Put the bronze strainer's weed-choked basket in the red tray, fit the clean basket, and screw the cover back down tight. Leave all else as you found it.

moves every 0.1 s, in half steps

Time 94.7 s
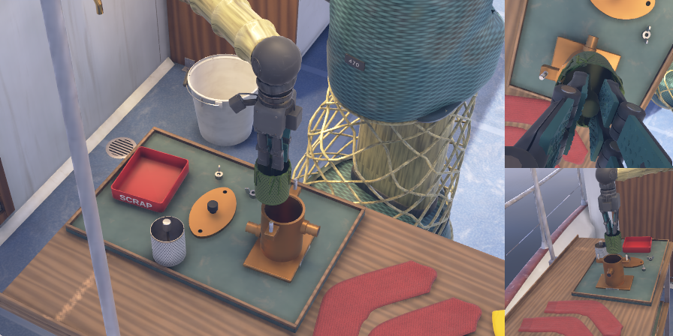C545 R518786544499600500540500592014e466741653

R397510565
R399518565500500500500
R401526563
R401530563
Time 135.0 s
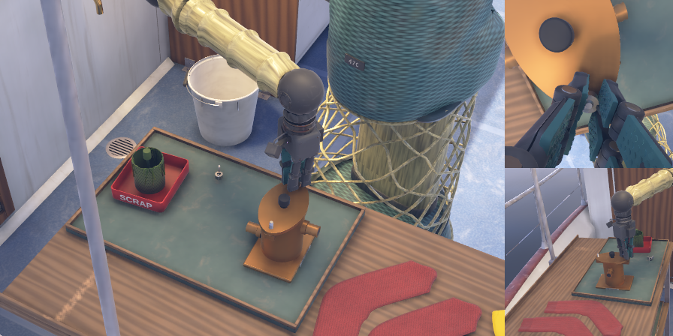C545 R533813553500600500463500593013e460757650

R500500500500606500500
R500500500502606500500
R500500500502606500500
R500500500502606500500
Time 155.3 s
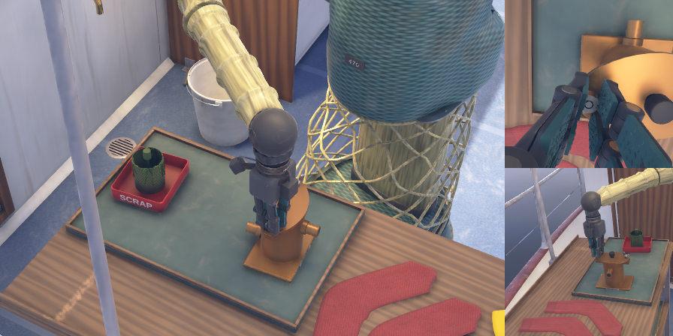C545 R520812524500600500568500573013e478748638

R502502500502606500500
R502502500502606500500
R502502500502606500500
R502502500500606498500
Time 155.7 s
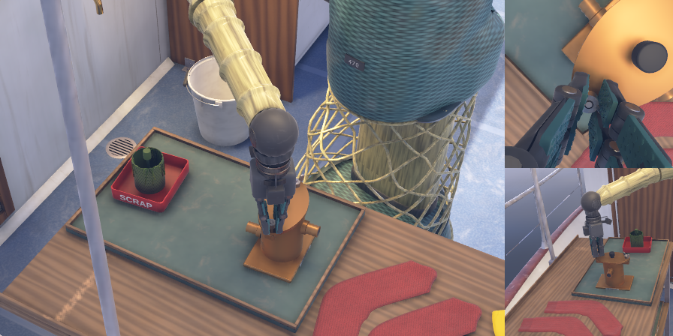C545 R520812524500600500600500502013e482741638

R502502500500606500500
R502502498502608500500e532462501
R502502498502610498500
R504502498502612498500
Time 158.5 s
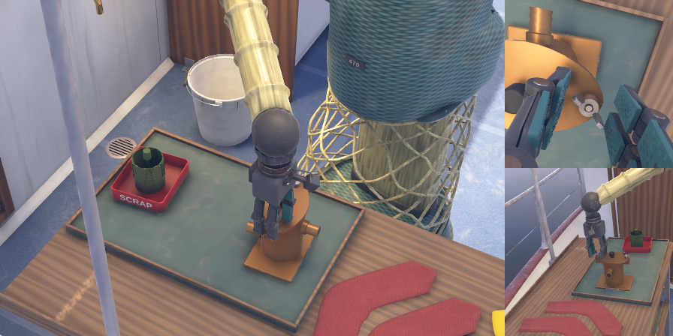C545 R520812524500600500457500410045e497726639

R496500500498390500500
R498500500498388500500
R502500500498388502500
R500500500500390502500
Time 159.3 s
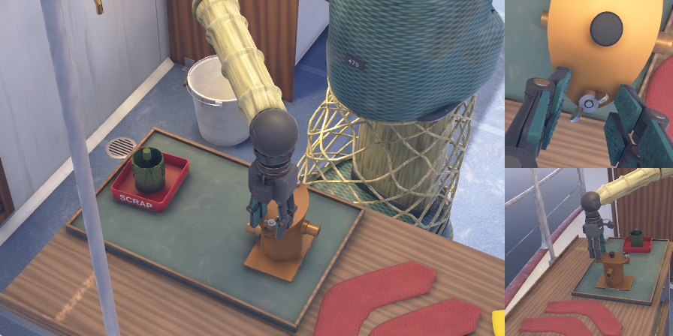C545 R520812524500600500591500459045e484739638

R500502500498396500500
R498500500500396500500
R500498500500394500500
R500500500498394500500
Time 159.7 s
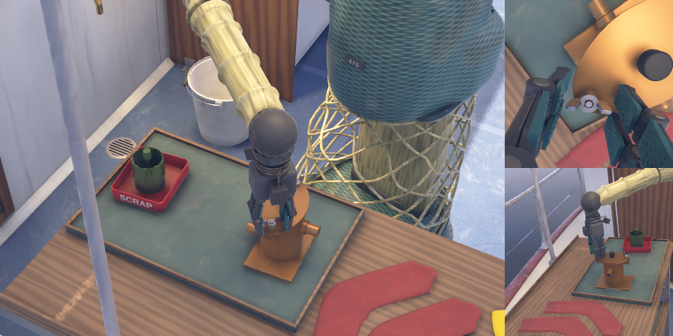C545 R520812524500600500593500536045e480745638

R500500500498394500500
R500500502500396502500
R502500500500394502500
R502500500498394500500
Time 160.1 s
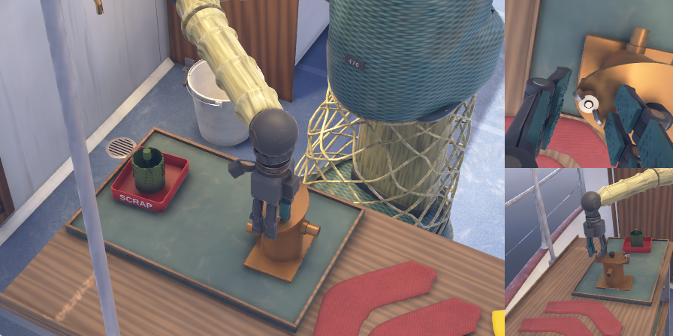C545 R520812524500600500539500592045e476752637

R500500500498396500500
R498500502500396502500
R500500500500394502500
R502500500500394500500
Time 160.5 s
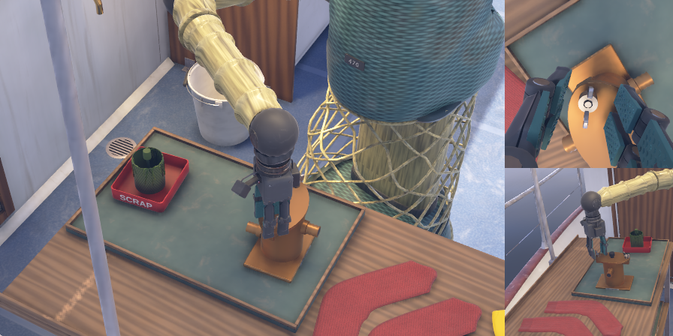C545 R520812524500600500462500592045e474757636

R498500500500394500500
R500500500498396500500
R500500500498394500500
R500498500500396500500
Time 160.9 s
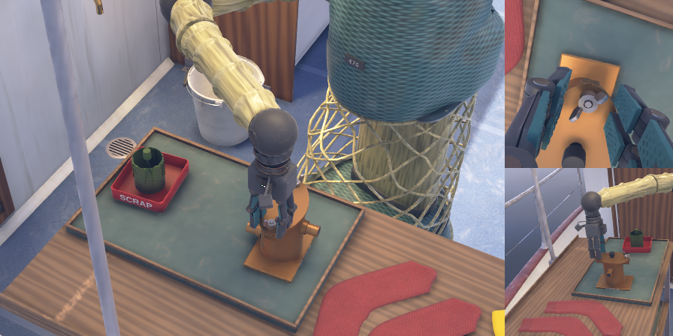C545 R520812524500600500407500537045e472762636

R500500500500398502500
R502502500500422502500
R502500500500462500500
hold
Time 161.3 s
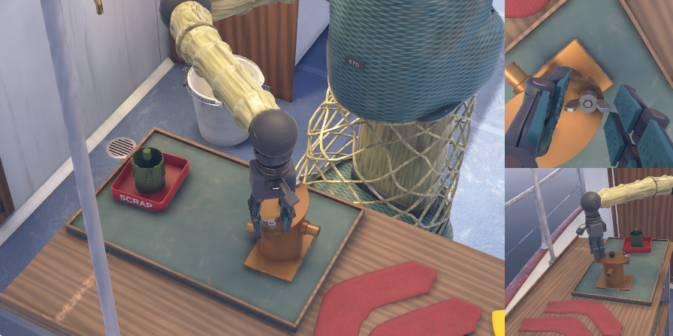C545 R520812524500600500401500483045e472765635

hold
hold
R500500500500538500500
R500498502500576500500
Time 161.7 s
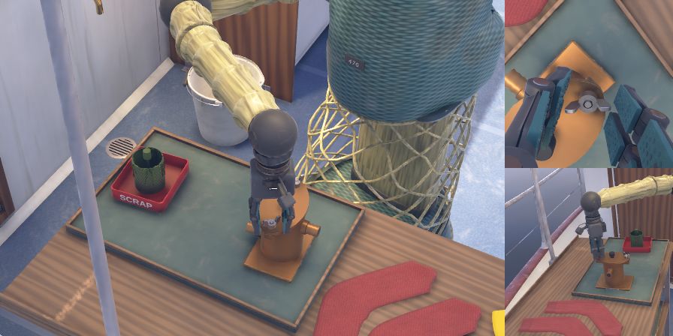C545 R520812524500600500400500502045e472764635

R500498502500594500500
R500500500500598500500
R502500500502598500500
R502500500502598500500
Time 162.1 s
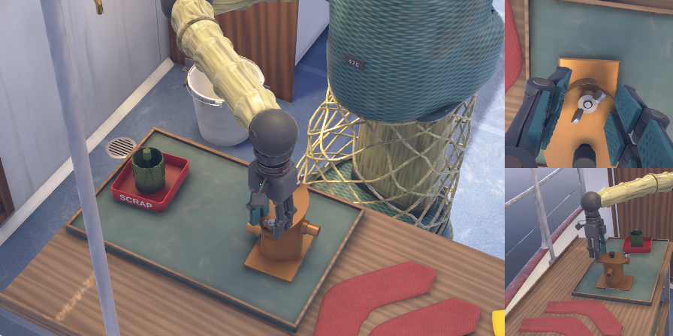C545 R520812524500600500427500568045e473760636

R502498500500600500500
R500498500500600500500
R500498500500600498500
R500498500500600498500
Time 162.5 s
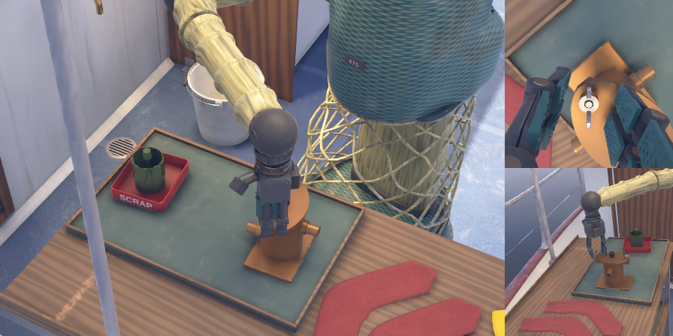C545 R520812524500600500494500600045e475756636

R500500500500598500500
R500500500502598500500
R502498500502600498500e514470505
R502500500500598500500
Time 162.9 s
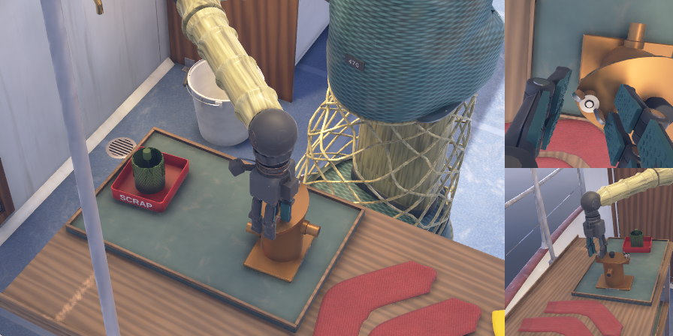C545 R520812524500600500563500577045e477750637

R502498500500590500500
R502498500500574500500
R500498500500546500500
hold
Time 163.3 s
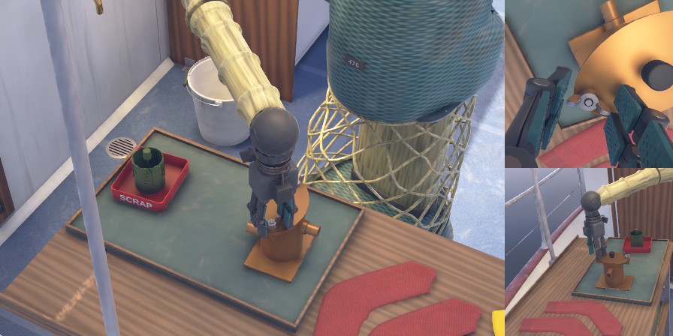C545 R520812524500600500591500542045e480746638

hold
hold
R500500500500500500460
R500500500500500500460
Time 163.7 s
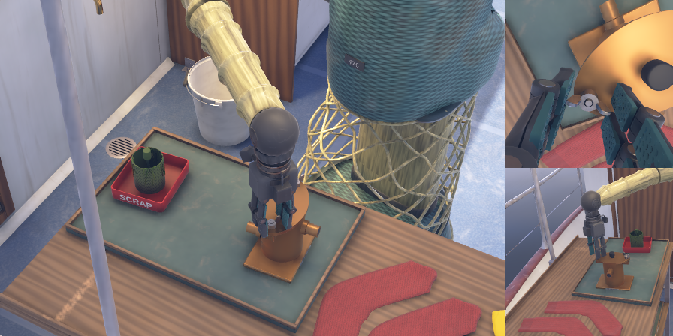C545 R520812524500600500591500542029e479746638

R500500500500500500461
hold
hold
hold
R500500500500524500500
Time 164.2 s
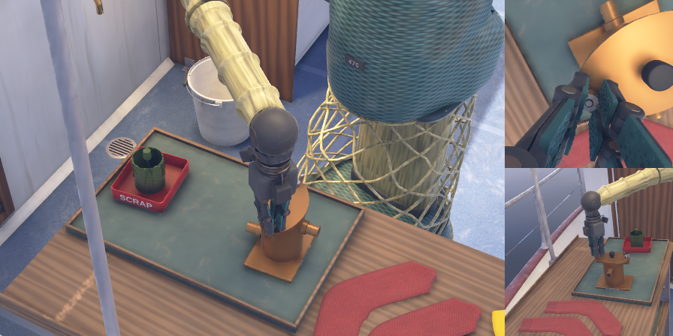C545 R520812524500600500591500542013e479746638

R500500500500566500500
R502500500500596500500
R502500500502606498500
R502502500502608498500
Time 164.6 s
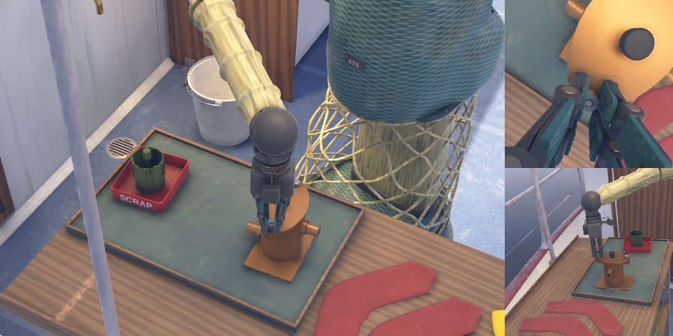C545 R520812524500600500598500480013e482741638

R502502500502608500500
R502502500502608500500
R502502500502608500500e532462501
R502502500502608500500
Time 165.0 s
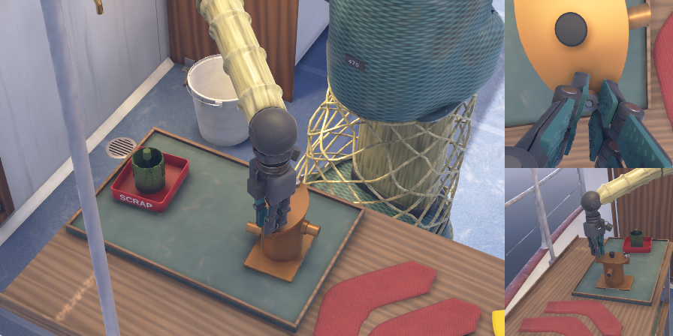C545 R520812524500600500553500415013e488733639

R504502500502608500500
R504502500502608500500
R504502498502608500500
R504502498502608500500
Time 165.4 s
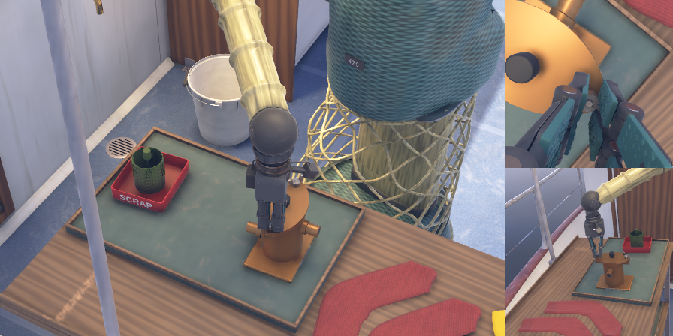C545 R519812524500600500484500401013e496726639

R504502498500608500500e550466498
R504502498500608500500
R506502497502608498500
R506502497502584498500
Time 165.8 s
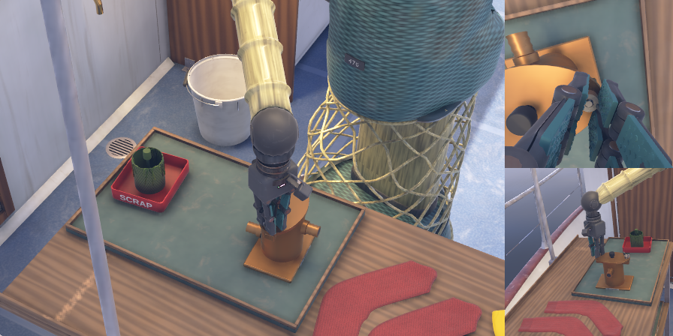C545 R519812524500600500412500453013e506719639

R504502498500542500500
hold
hold
R506502497500498500532
